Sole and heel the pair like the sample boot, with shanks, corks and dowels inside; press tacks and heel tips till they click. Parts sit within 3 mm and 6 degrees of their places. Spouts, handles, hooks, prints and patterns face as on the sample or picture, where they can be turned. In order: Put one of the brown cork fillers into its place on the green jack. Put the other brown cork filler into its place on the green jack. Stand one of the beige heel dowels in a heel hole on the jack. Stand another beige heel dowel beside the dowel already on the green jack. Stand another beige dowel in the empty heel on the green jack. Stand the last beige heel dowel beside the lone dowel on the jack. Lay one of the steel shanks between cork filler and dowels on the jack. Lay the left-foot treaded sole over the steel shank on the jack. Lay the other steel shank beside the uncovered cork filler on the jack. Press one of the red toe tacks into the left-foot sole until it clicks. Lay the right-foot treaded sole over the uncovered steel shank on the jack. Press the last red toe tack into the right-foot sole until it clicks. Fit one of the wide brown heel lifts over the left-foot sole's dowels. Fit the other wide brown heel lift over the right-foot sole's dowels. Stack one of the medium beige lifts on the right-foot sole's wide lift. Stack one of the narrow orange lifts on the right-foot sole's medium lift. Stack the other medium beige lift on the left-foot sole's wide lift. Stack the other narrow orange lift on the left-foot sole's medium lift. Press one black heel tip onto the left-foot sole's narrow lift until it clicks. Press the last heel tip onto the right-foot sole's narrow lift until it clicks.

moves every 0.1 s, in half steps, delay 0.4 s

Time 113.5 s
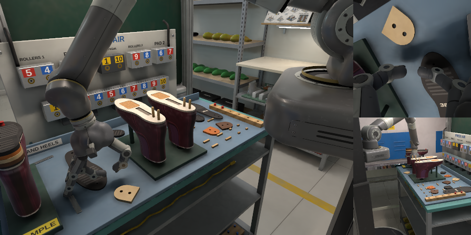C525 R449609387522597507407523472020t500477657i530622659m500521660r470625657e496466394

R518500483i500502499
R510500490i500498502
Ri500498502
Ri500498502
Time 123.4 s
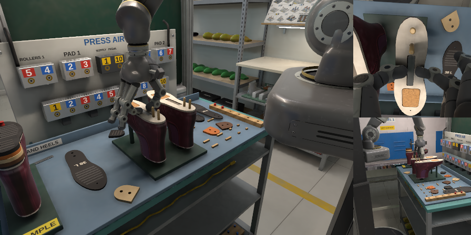C525 R472571415500600500424500435015t500478657i530595676m500516659r470597677e540430411

hold
R500490500t500498500i500513493m500503500r500509494
R498480500500504500500i500518490
R486474497500518500500t500501500i500515491r500515489
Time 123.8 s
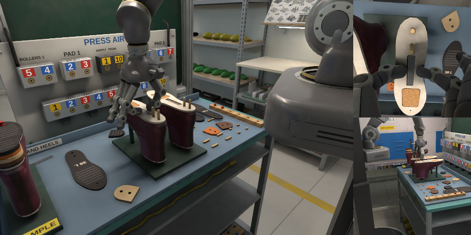C525 R472571415500600500424500435017t500477658i530598674m500517659r470601675e540430411

R473474494500534500500t500498500i500514490m500505501r500513490
R457480491500552500500t500489500i500510492m500513501r500512490
R449490488500566500500t500484505i500508494m500518507
R446500487500570500500t500486506r500504496
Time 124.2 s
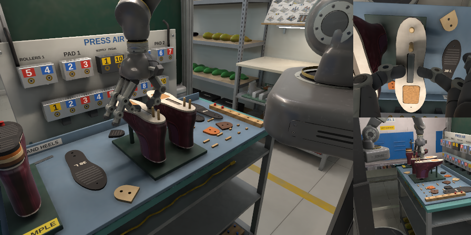C525 R472568415500600500422500438021t500476658i530611667m500520659r470610669e541429410

R445508489500570500500r500502498
R445516491500570502500
R447524491500572502500
R448530493500572500500i500500499e453532492
